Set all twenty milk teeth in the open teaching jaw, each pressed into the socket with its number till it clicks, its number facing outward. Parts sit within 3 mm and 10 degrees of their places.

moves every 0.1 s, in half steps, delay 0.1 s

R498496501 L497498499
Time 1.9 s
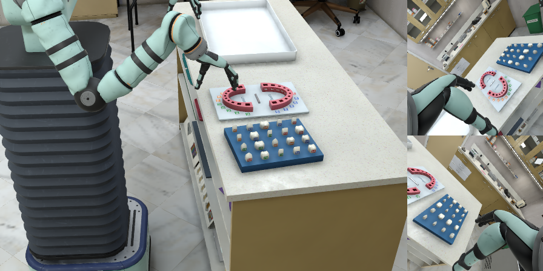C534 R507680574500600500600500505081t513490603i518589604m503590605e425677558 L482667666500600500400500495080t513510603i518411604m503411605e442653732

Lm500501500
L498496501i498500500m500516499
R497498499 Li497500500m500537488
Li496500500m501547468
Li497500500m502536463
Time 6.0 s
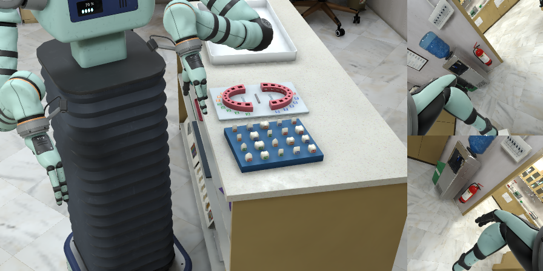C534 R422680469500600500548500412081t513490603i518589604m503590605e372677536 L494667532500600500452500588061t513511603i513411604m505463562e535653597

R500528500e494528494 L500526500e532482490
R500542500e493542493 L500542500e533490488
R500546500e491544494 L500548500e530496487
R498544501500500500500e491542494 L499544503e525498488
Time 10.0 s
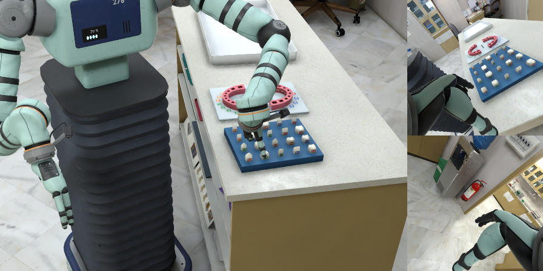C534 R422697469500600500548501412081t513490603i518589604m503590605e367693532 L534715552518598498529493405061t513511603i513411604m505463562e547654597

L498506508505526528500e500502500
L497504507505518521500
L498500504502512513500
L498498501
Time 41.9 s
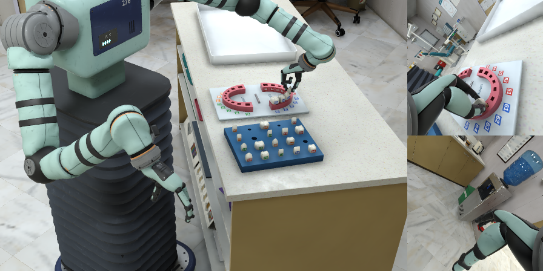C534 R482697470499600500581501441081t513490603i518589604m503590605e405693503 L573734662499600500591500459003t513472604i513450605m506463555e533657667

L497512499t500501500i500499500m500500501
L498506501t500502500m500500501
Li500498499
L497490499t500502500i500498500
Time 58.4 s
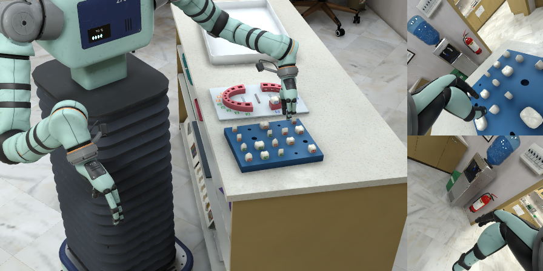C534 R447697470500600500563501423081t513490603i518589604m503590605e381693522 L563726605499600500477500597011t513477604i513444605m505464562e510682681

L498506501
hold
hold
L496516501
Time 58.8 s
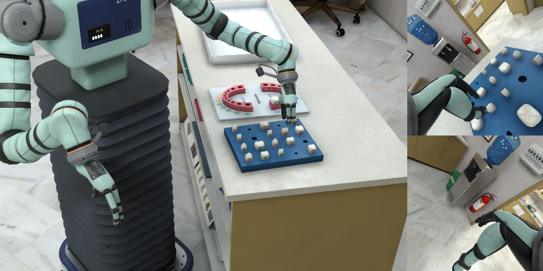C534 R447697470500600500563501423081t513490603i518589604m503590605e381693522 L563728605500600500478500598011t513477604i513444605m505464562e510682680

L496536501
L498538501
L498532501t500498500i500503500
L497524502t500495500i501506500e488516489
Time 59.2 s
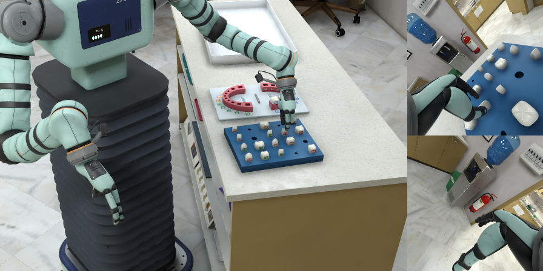C534 R447697470500600500563501423081t513490603i518589604m503590605e381693522 L563735605499600500478500598011t513477604i513444605m505464562e508685678

L498514501
Lt500496500i501506500
L498498501t500501500i500503500
Lt500496499i500505499m500500499
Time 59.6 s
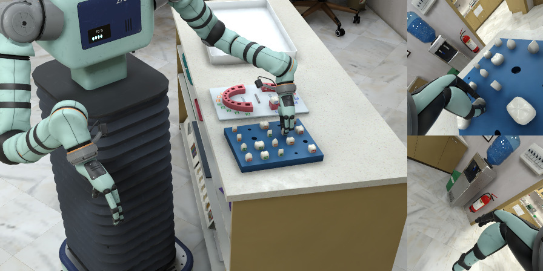C534 R447697470500600500563500423081t513490603i518589604m503590605e381693522 L563738605500600500478500598005t513474605i513449606m505464562e507687677

Lt501493498i501507497m500500497
L498492501
L498482501t500491498i501507498m500500497
L498466501t500492498m500500497
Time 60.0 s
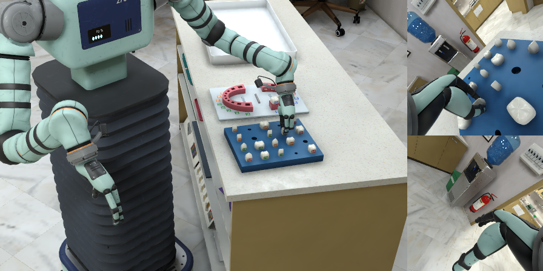C534 R447697470500600500563501423081t513490603i518589604m503590605e381693522 L563737605500600500478500598004t513473604i513450605m506464559e507686678

L498456501
L498450501m500500497
L499450503500496500500
L503460522500482500500
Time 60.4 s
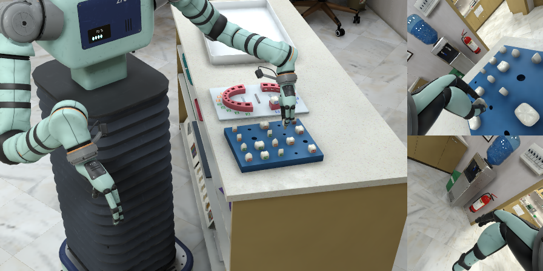C534 R447697470500600500563501423081t513490603i518589604m503590605e381693522 L563727606500600500477500597003t513473604i513450606m506463556e509682681

L506472549500464500500t501493498i501508497m500499498e468494531
L510480575500444500500e443500536
L513488598500428500500e428504536
L517492607500422500500e424510527
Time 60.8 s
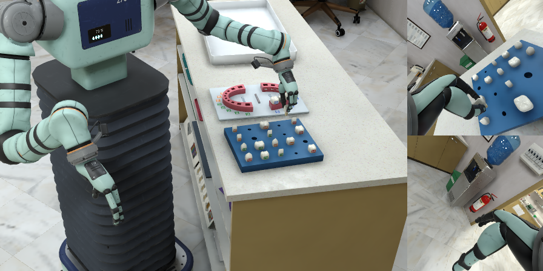C534 R447697470500600500564500423081t513490603i518589604m503590605e381693522 L565722621499600500440500580004t513473604i513450605m506462554e498681689

L517496607500420500500e427516510
L516498605502420499500e436520498
L516500605502420499500e446524488
L517500607503418501500e458528477
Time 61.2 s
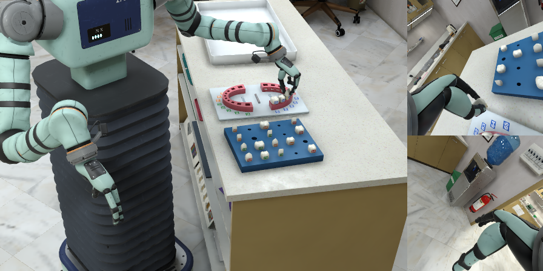C534 R447697470500600500563501423081t513490603i518589604m503590605e381693522 L569722645500600498405500531004t513473604i513450605m506462554e484685690

L516498605503420501500
L514498596504426499500
L512500586504434499500
L510504565502450499500
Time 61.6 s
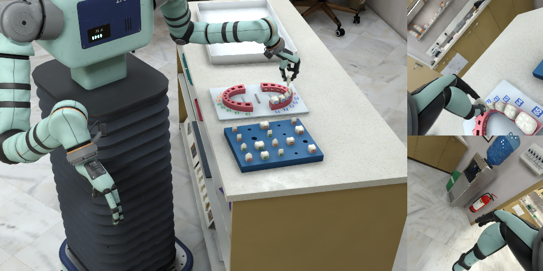C534 R447697470500600500563500423081t513490603i518589604m503590605e381693522 L573722666500600499403499476004t513473604i513450605m506462554e481690684

L505508543502468499500
L502510521503484501500
L499510506
hold
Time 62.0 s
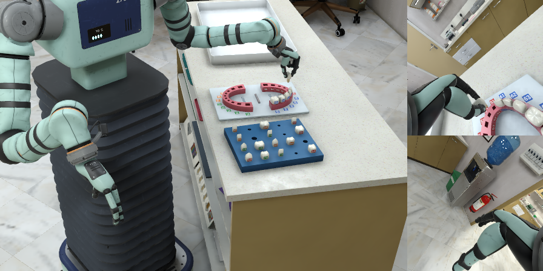C534 R447697470500600500563501423081t513490603i518589604m503590605e381693522 L574725672500600500408499461004t513473604i513450605m506462554e481692681

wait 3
L500498500
hold
hold
L499496498
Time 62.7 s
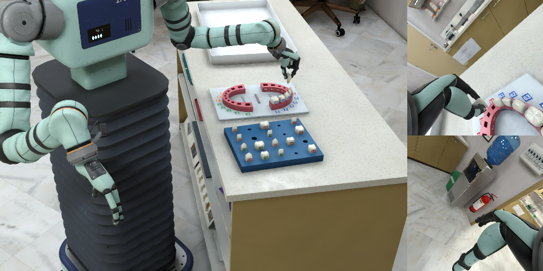C534 R447697470500600500563501423081t513490603i518589604m503590605e381693522 L574725672500600500408500461004t513473604i513450605m506462554e481692681

hold
hold
L500512500500494500500
L502526499500488500500
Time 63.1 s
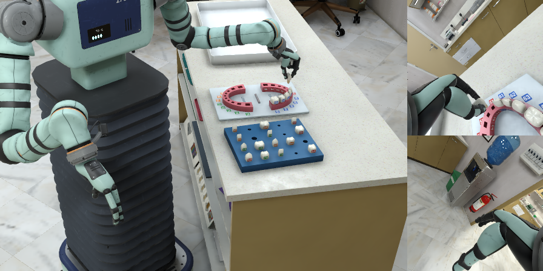C534 R447697470500600500563500423081t513490603i518589604m503590605e381693522 L574726672499600500408500460004t513473604i513450605m506462554e481692680

L502528499
L500522500
L498520501
L498518501t501494499i501505499
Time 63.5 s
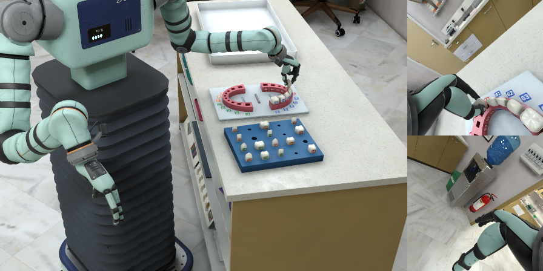C534 R447697470500600500563501423081t513490603i518589604m503590605e381693522 L575733672499600500410499457004t513473604i513450605m506462554e481694678

L498516501t500498500i500502500
L497514499t500501500i500499500
L498508501
L498498501t500502499i500498499
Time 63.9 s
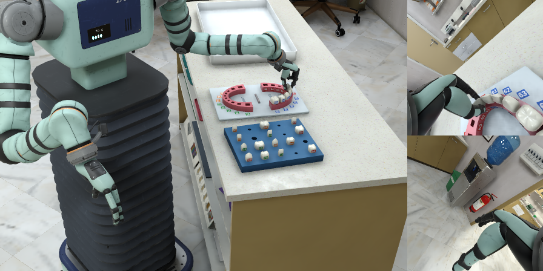C534 R447697470500600500563501423081t513490603i518589604m503590605e381693522 L575736672499600500410499457006t513474605i513449606m506462554e481694678

L496490501t500503500
L496482501t500497500i500502500m500501508
L497482502t501493499i501507499m500501507
L498486501t501491498i501509498m500500503
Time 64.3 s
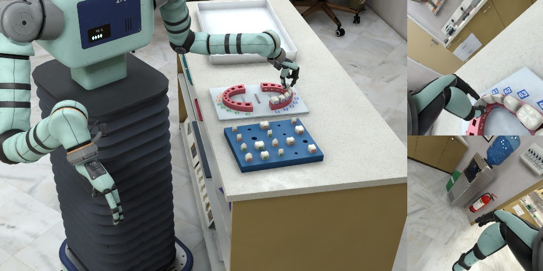C534 R447697470500600500563501423081t513490603i518589604m503590605e381693522 L574734672499600500410500457004t513473604i513450605m506464560e480694678

Lm500500497
Lt500496499m500500497
Lm500500497
Lm500500497
L498498501
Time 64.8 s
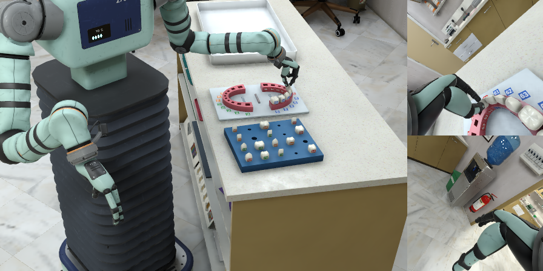C534 R447697470500600500563501423081t513490603i518589604m503590605e381693522 L574733672500600500410500457000t513468603i514453604m506463557e481694678

L498500501m500499498
L497504499
L497510499
L498516501
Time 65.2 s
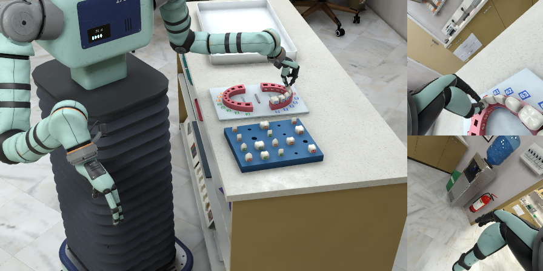C534 R446697470500600500563500423081t513490603i518589604m503590605e381693522 L574734672500600500410500457000t513468603i514453604m506462554e481694678

L498522501i501504499
L498522501
hold
R504496502
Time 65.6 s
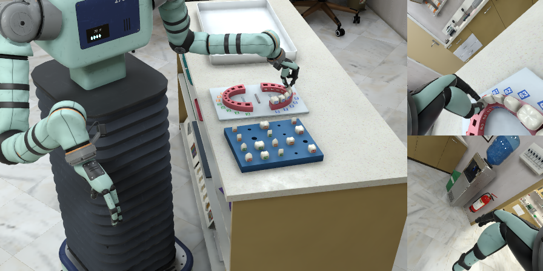C534 R446697470500600500563500423081t513490603i518589604m503590605e381693522 L574734672501600500410501457000t513468603i514452604m506462554e481694678

hold
L498514501i500504499
L498484501t500499500i500501500
L499456498498502501500t500501500i500499500
L499452484500516500500t500502500
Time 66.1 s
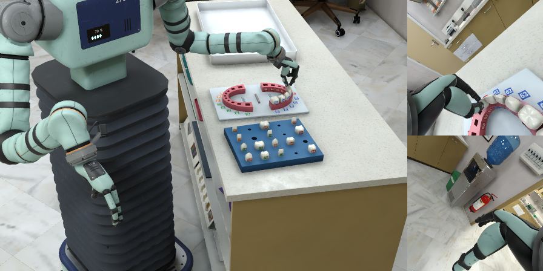C534 R447697470499600500563501423081t513490603i518589604m503590605e381693522 L574730672500600500410500457000t513467603i514453604m506462554e481694678

L495464465500536500500t500507501i500494501m500501503e502480532
L495476443500558500500t500507501i499494501m500500503e504468545
L496484426500574500500t500506501i499494500m500501506
L497492420497582499500t500504501i499497500
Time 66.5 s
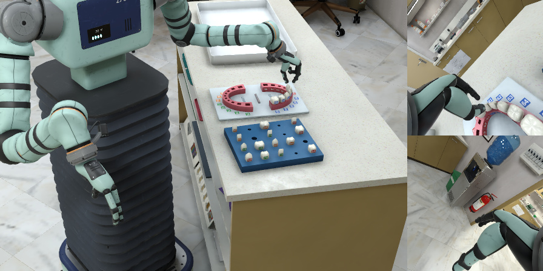C534 R446696470500600500563500423081t513490603i518589604m503590605e381693522 L574725660500600501400500497007t513474604i513447605m506463558e482688686

L497496420497584499500m499501504
L497496420498584501500m499500502
L496496418498584501500t500501500i500499500m500500502e559464520
L496496418496582501500e564472505
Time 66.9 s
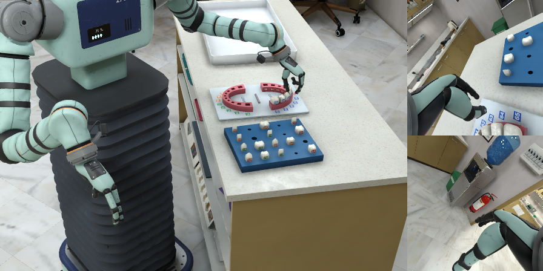C534 R447697470500600500563500423081t513490603i518589604m503590605e381693522 L573725642500600501418499557009t513476604i513445605m505464562e492679693

L496496418496582501500m500500501e572474495
L496496426498576501500e571480484
L497496435498568501500e563490472
L498500451497552499500
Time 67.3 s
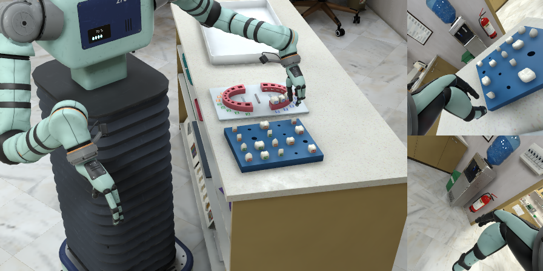C534 R447697470500600500563500423081t513490603i518589604m503590605e381693522 L572725625500600500462499592010t513477604i513444605m505464562e507675690

L499504467497534499500
L496508483500518500500
L497508495
L497504499
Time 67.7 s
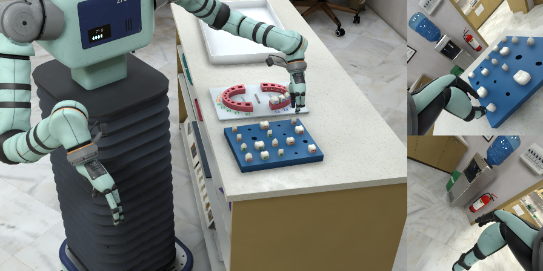C534 R447697470500600500563501423081t513490603i518589604m503590605e381693522 L572728621500600500478500598010t513477604i513444605m505464562e511676686

hold
hold
L498516501
L497534502
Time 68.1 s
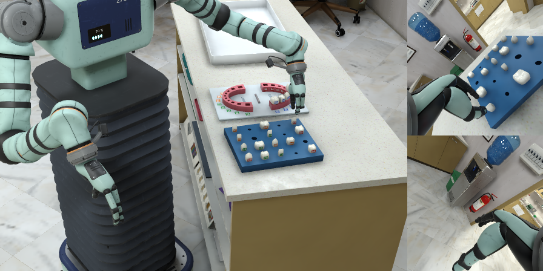C534 R447697470500600500563501423081t513490603i518589604m503590605e381693522 L572730621500600500478500597010t513477604i513444605m505464562e511677686

L497536499
L497532499t500498500i500502500
L497522502t500495500i500504500
L498512501
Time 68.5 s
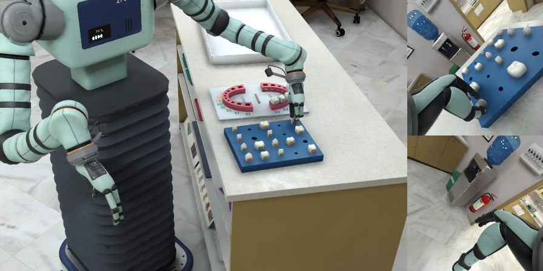C534 R447697470500600500563501423081t513490603i518589604m503590605e381693522 L572737621500600500478500597008t513475604i513446605m505464562e510680683

L498504501t500496500i500504500
Lt500496500i500504500
L497498499t500496500i500499500
L497496499t500497499i500503499m500500499
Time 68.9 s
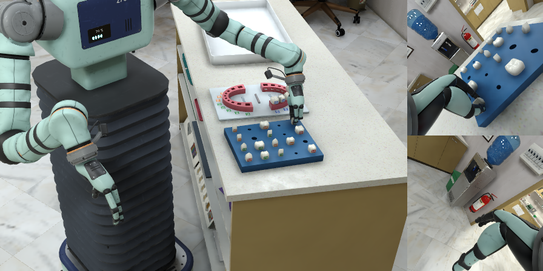C534 R447697470500600500563501423081t513490603i518589604m503590605e381693522 L572738621500600500478500597003t513472605i513448606m505464562e509681682

L498490501t501494498i501507498m500500497
L498480501
L498466501i501508498m500500497
L498456501t500494498i501507498m500500497
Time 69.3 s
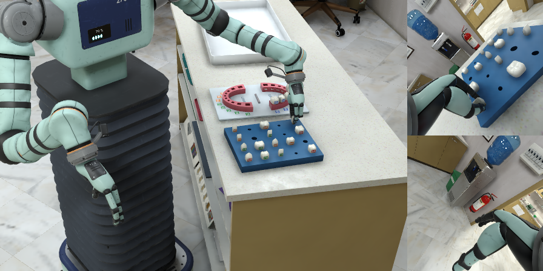C534 R447697470500600500563501423081t513490603i518589604m503590605e381693522 L572735621500600500477500597002t513471604i513449605m505463560e510679684

L498450501
L497452502500498500500t500493498i501506498m500500497
L498460516498482501500
L499472534498464501500e469494528
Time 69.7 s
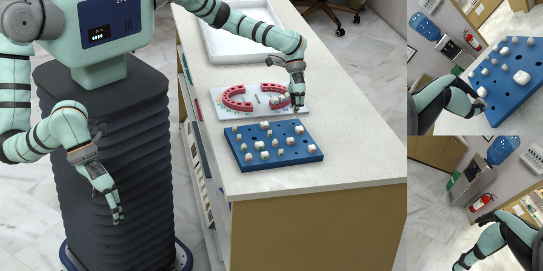C534 R447697470500600500563501423081t513490603i518589604m503590605e381693522 L572725622500600500472500596002t513472604i513449605m505463556e510674689

L496480555500442500500t501493498m500500498e446502534
L495486568500424500500e433506533
L496490573500418500500e427516520
L495496575502418499500e428526505
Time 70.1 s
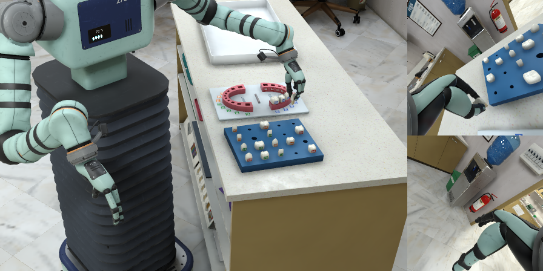C534 R447696470500600500563500423081t513490603i518589604m503590605e381693522 L572722636499600499427500569002t513472604i513449605m505463555e497676695

L495500575502418499500e433534490
L497500574502416499500e441540477
L497498574503416501500e453544466
L497498574503416501500
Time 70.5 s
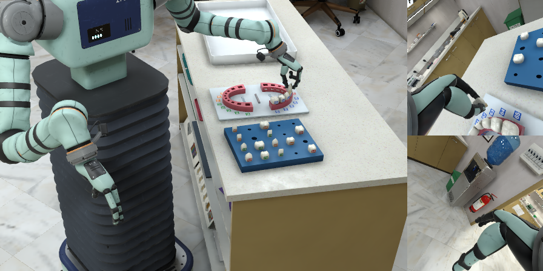C534 R447697470500600500563501423081t513490603i518589604m503590605e381693522 L572722653500600499401500511002t513471604i513449605m505463554e484683691

L499500573502418499500
L499500573503418501500
L495498568503424501500
L496500558503432501500
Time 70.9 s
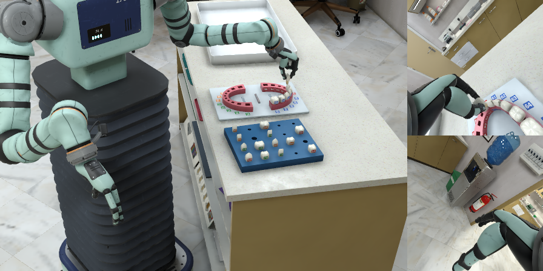C534 R447697470500600500563500423081t513490603i518589604m503590605e381693522 L571722669500600499412500452002t513471604i513449605m505463554e481692681

L497506543503448501500
L497508528501466502500
L498510516501482502500
L498510504
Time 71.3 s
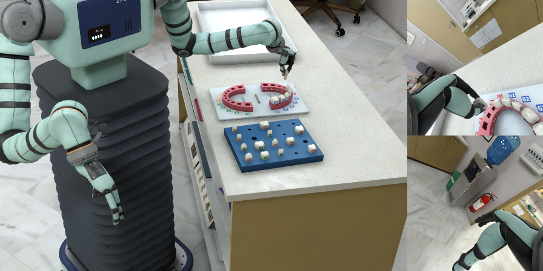C534 R447697470500600500563501423081t513490603i518589604m503590605e381693522 L571724676500600499429499429002t513471604i513449605m505463554e482696674

hold
hold
hold
L500512500502494499500
L500528500503490501500
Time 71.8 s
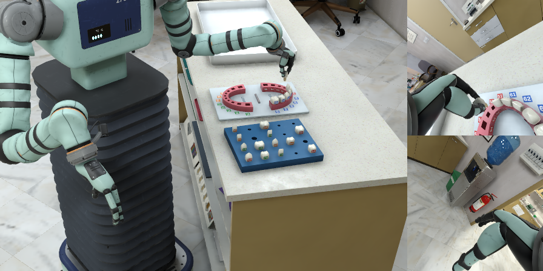C534 R447697470500600500563501423081t513490603i518589604m503590605e381693522 L571725676500600500430500429002t513471604i513449605m505463554e482696673

L499528498500494500500
L498522501500498500500e499498506
L497520502
L498518501t501495499i501504499
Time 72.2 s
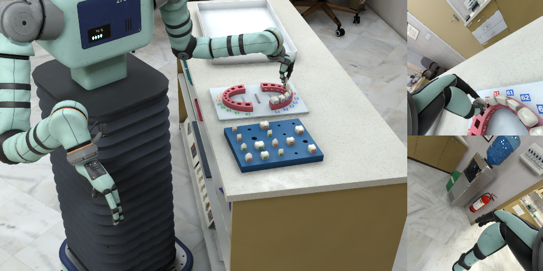C534 R447697470500600500563501423081t513490603i518589604m503590605e381693522 L571732676500600501433500426002t513471604i513449605m505463554e482696673

L498516501t500498500i500502500
L500514500t500501500i500499500
Lt500501500i500499500
Lt500502500i500498500
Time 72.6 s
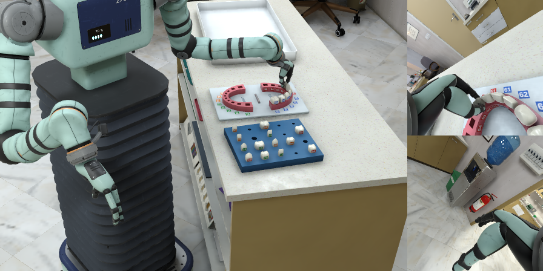C534 R447697470500600500563501423081t513490603i518589604m503590605e381693522 L571736676500600501433500426004t513473605i513448605m505463554e482696673

L497490499
L496482501t500497500i500503500m500500508
L498482501t500494500i500506500
L498488501
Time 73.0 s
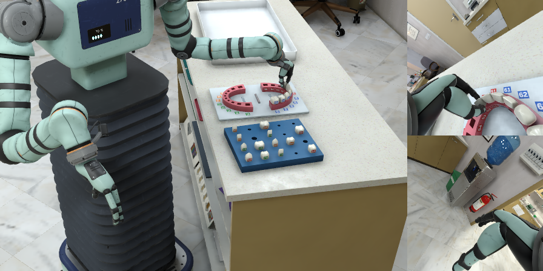C534 R447697470500600500563501423081t513490603i518589604m503590605e381693522 L571734676500600500433500426004t513472605i513448606m505464558e482697673

L498492501t500495500i501506500
Lt500495500i500502500
Lt500497499i501505499
Lt500493497i501509496m500500498
